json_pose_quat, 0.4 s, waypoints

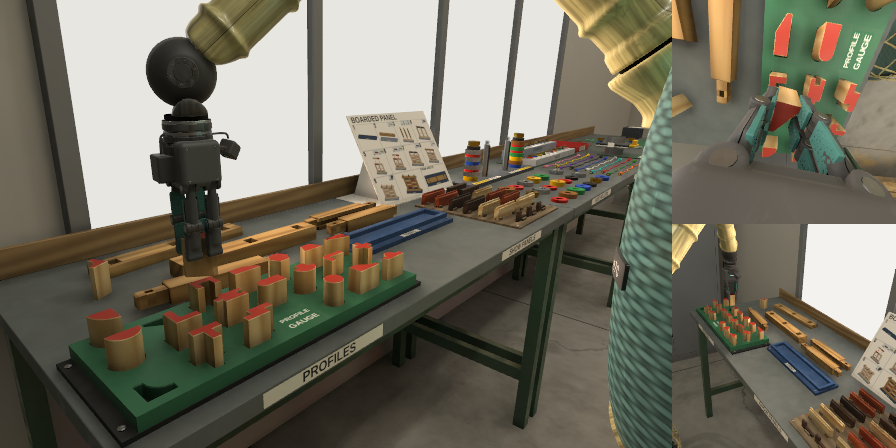R 724 19 133, -1 -1 -100, -88 48 0, 26. Base. Camera 300 518 354, 37 -88 -29, -92 -39 1
{"arm": {"position": [0.724, 0.019, 0.133], "rotation": [0.006, 0.509, -0.861, 0.002], "gripper": 0.026}, "base": [0.000, 0.000, 0.000]}

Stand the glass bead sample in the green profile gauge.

{"arm": {"position": [0.769, 0.102, 0.130], "rotation": [-0.001, 0.572, -0.820, 0.002], "gripper": 0.016}}
